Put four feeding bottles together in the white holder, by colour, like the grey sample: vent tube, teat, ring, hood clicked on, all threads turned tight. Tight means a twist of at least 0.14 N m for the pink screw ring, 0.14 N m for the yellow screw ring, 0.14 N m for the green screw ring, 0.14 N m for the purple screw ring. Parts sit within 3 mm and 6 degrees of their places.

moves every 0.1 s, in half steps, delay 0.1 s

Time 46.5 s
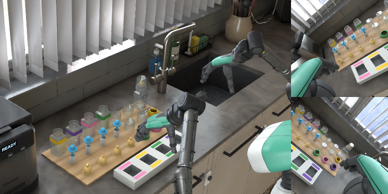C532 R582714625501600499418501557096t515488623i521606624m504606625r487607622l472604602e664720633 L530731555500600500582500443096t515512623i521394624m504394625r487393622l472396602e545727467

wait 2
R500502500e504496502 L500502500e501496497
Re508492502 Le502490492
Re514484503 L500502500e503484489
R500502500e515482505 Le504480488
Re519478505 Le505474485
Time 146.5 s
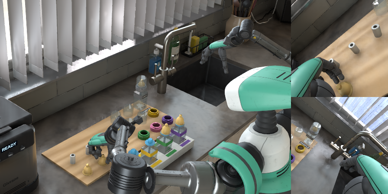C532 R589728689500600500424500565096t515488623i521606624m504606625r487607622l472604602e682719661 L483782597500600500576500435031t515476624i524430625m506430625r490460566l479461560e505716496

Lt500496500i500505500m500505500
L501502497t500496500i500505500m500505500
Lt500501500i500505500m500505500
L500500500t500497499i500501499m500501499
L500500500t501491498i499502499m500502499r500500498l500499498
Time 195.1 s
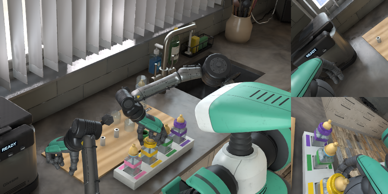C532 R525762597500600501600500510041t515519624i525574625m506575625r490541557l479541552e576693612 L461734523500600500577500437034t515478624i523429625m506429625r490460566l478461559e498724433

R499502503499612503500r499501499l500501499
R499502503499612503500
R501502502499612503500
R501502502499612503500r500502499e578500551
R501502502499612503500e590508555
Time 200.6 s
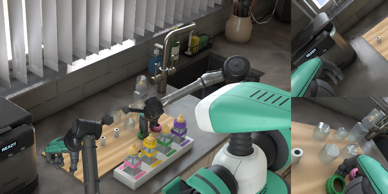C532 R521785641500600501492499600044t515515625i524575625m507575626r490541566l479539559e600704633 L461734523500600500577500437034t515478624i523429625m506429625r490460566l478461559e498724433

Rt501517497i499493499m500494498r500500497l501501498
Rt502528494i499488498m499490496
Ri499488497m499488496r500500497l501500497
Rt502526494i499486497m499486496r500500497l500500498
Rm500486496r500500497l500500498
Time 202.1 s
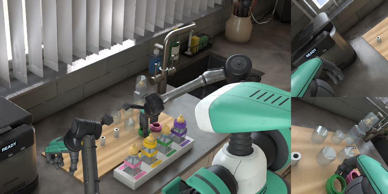C532 R521779641500600501492499600041t515518624i524574625m506573625r490542556l478542551e601702633 L460734523500600500577500437034t515478624i523429625m506429625r490460566l478461559e498724433

R502390496
R506392491499494498500e527460486
R517412478499466498500e553472495
R528436462499434498500e587490508
R539460448500410500500
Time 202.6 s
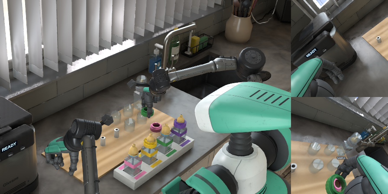C532 R524753636500600500469500595041t515518624i524574625m506573625r490542556l478542551e615694631 L460735522501600500577499437034t515478624i523429625m506429625r490460566l478461559e498724433

R543470441500398500500
R547478436500394500500
R545478435499394498500
R544478438499396498500e577550502
R540482443499402498500e556540499
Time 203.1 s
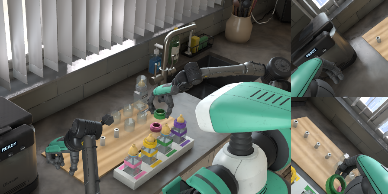C532 R534746622500600500409500541041t515518624i524574625m506573625r490542556l478542551e637703635 L461734523500600500577500437034t515478624i523429625m506429625r490460566l478461559e498724433

R529498459500430500500
R516512476498460501500
R505514490497484499500
hold
hold
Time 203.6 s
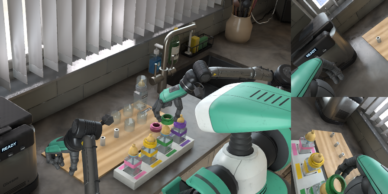C532 R539747614500600500400500498041t515518624i524574625m506573625r490542556l478542551e645710635 L461734523500600500577500437034t515478624i523429625m506429625r490460566l478461559e498724433

hold
R499514498500500496500
R496528498500500493500
R493540500502500487500
R493544500501500483500
R493540500499500484500
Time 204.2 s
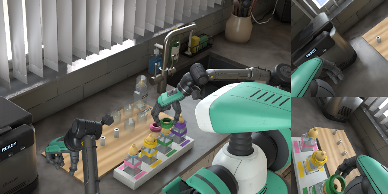C532 R539752614505600500400505498041t515518624i524574625m506573625r490542556l478542551e642710635 L461734523500600500577500437034t515478624i523429625m506429625r490460566l478461559e498724433

R494530499499500487500
R497518499
R500510500
R504504500
R510502501501500502500
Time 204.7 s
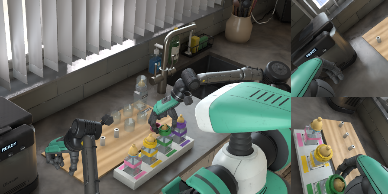C532 R538759614515599500401515498041t515518624i524574625m506573625r490542556l478542551e637709637 L461734523500600500577500437034t515478624i523429625m506429625r490460566l478461559e498724433

R513506502501500516500
R510508501501504528500
R507506500500516523500e540522492
R502504499499534510500
R499504498500562500500
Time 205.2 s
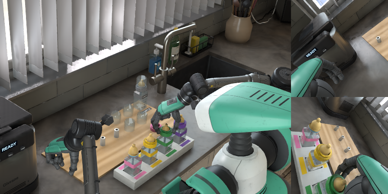C532 R539760614500600500400500503041t515518624i524574625m506574625r490542556l478542551e645714636 L461734523500600500577500437034t515478624i523429625m506429625r490460566l478461559e498724433

R499504498499588498500
R499504498500604500500e433438499
R499504498500612500500
R499504498500616500500
R499504498499616498500e378432477
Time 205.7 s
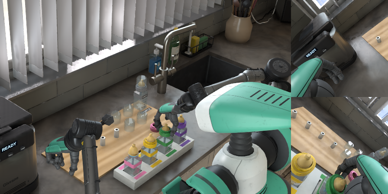C532 R539760614499600500429500571041t515518624i524573625m506574625r490542556l478542551e634703635 L461734523500600500577500437034t515478624i523429625m506429625r490460566l478461559e498724433

R499504498499614498500
R499504498499614498500
R500504496499616498500e399470461
R501504497499616498500e413468455
R498504497499616498500
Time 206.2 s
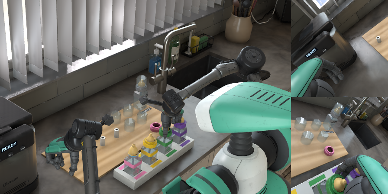C532 R539760614499600500523500597041t514518624i524573625m506574625r490542556l478542551e606691628 L461734523500600500577500437034t515478624i523429625m506429625r490460566l478461559e498724433

R498504497497614499500e441502477
R499504498498614501500t504526493i497486497m500488497r500501500
R499504498498614501500
R499504498498616501500
R499504498497616502500e499514510
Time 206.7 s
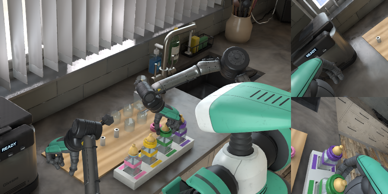C532 R539760614500600501595499532041t515518624i523574625m506574625r490542556l478542551e592691623 L461734522500600500577500437034t515478624i523429625m506429625r490460566l478461559e498724433

R499504498498616504500e514518519
R497504499499614503500
R498504501499614503500
R498506501499616503500t501526494
R498506501499616503500e582528541
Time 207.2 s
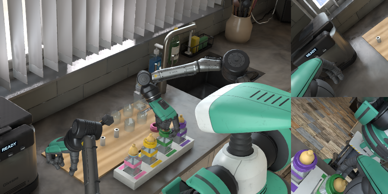C532 R539760614501600501577500436041t516518624i523574625m506573625r490543556l478542551e597695627 L461734522500600500577500437034t515478624i523429625m506429625r490460566l478461559e498725433

R498504501499616503500e596542545
R499506503499616503500e606540536
R501506502499616503500e610532522
R501504502501616502500e611530512
R501506502501616502500t501523495i499488498m501490498e608534504
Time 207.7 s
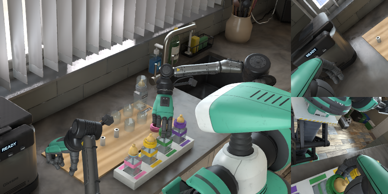C532 R539761613500600500486500401041t515518624i523573625m506573625r490543556l478542551e620702636 L461734522500600500577500437034t515478624i523429625m506429625r490460566l478461559e498724433

R501506502501614502500t500510498i499495499m500496499e598540499
R501504502501610502500t500499500i500501500m499500500
R498504501499578503500m499501500
R500502500499536503500t501498500i500501500m500501500
R500502500500510500500t501498500i500502500m501502500
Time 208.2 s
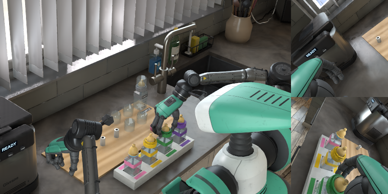C532 R539761613500600500413500451044t514516624i523575625m505575625r490543556l478542551e642709635 L461734522500600500577500437034t515478624i523429625m506429625r490460566l478461559e498724433

Rt501496500i500504500m500504500
Ri500505500m500504500r500498503l500499501
R500498500500498500500t500498500i500503500m500503500r500498506l501498505
R500500500502468499500t500501500r500499505l500498504
R500500500502426499500t500501500r500500503
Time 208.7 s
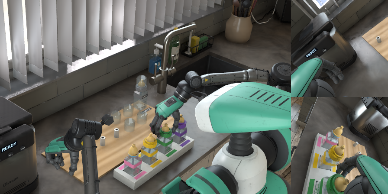C532 R539761614500600500411500455053t515512624i523580625m506580625r490541558l478541552e643709635 L461734523500600500577500437034t515478624i523429625m506429625r490460566l478461559e498724433

R500500500499400498500r500500502l501498503
R498500501499392498500r500500502l501499503
R498500501500390500500r500500502
R499500498500388500500r500500502e400490501
R501500497500388500500r500500502l500500501
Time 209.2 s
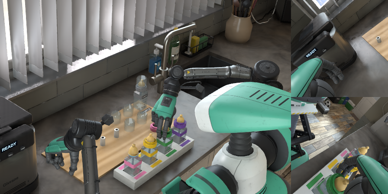C532 R539761614500600500481500402052t515513624i523580625m506580625r490541563l479538558e620709638 L461734523500600500577500437034t515478624i523429625m506429625r490460566l478461559e498724433

R499500498502390499500r500500502l500500501
R500500500501390497500
R500500500502390499500l500501501
R500500500502390499500r500499501e432484474
R500500500503390498500e441454461
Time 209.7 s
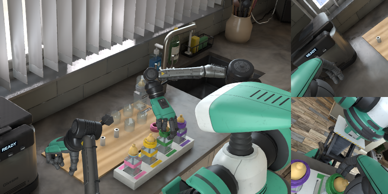C532 R539761613499600499565500424052t515513624i523580625m506580625r490541565l478539559e602708635 L460734523500600500577500437034t515478624i523429625m506429625r490460566l478461559e498724433

R500498500504390500500e453430451
R500496500504390500500e470428451
R501498502503390501500e488442461
R501500502502390499500e502450468
R501500502502390499500
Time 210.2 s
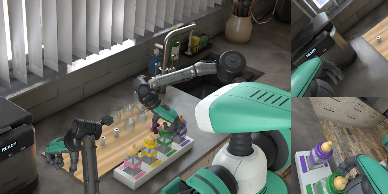C532 R539761613500600500599500511052t515513624i523580625m506580625r490540566l478539560e592695625 L460734522500600500577500437034t515478624i523429625m506429625r490460566l478461559e498724433

R501498502502390499500e528476497
R500498500500392500500
R502498499502392499500
R502498499502390499500e567498522
R500500500500390500500t500502500i500499500m500499500
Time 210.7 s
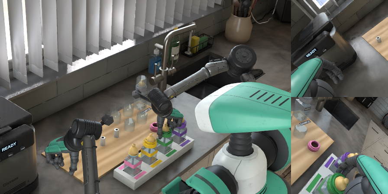C532 R539761614500600500537500593052t515513624i523580625m506580625r490540566l478539560e604689626 L461734522500600500577500437034t515478624i523429625m506429625r490460566l478461559e498724433

R500498500500392500500t500505500i500495500m500495500
R503500501502394499500t500505500
R503498501502422499500t500505500i500495500m500495500
R500500500500464500500t500499500i500496500m501500500
R497500499500502500500t500505500i500498500m500498500
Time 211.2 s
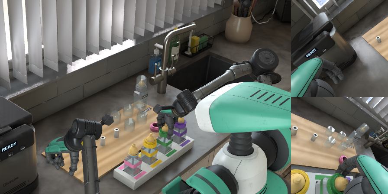C532 R539761614500600500458500591045t516516624i523576625m506576625r490540566l478539560e622695632 L461734523500600500577500437034t515478624i523429625m506429625r490460566l478461559e498724433

R499500498500528500500t500516497i500494499m500493498r500500497l501500498
R500500500498560501500t501526494i499490498m499488496
R500500500498590501500t502525494i499489498m500488496r500500497l501500497
R500500500500608500500t503526494i499487498m500486496r500500497e401476469
R499502498500614500500t503525494r500500497l501500498
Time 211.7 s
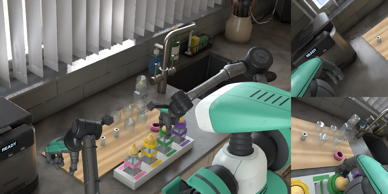C532 R539761614500600499492501600041t515519624i524575625m506576625r490540564l479539557e613692630 L461734523500600500577500437034t515478624i523429625m506429625r490460566l478461559e498724433

R499502498499616498500r500500497l501500498e421478459
R502502499497616499500r500500497l500500498e436482462
R502502499500616500500
R500502500500614500500i498487497r500501497l500500498
R500502500498614501500e478518502
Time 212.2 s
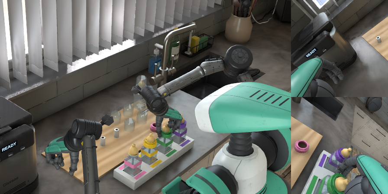C532 R539761614500600500581500558041t515519624i525574625m507575625r490540560l479539554e594689622 L461734522500600500577500437034t515478624i523429625m506429625r490460566l478461559e498724433

R501504502498614501500
R500502500499614503500t504526493r500501499l500501498
R500502500499616503500
R501504502499616503500
R501504502498616501500r499501499l500501499e558522537
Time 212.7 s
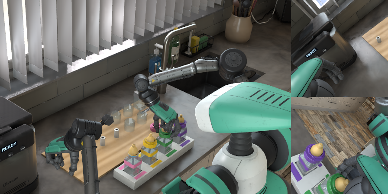C532 R539762613500600501592500461040t516519624i524574625m507575625r490541557l479540552e593693624 L461734523500600500577500437034t515478624i523429625m506429625r490460566l478461559e498724433

R501502502499614503500e576536547
R501502502499614503500e593544548
R503504501499616503500r500502499l500501500e604540539
R503502501499616503500
R500502500499582503500
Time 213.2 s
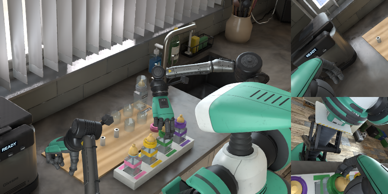C532 R539762614501600500514500401040t516519624i524574625m507575625r490542556l478541551e612701635 L461734523500600500577500437034t515478624i523429625m506429625r490460566l478461559e498724433

R500502500499538503500
hold
hold
R500500500500500500500
R500500500t507527494
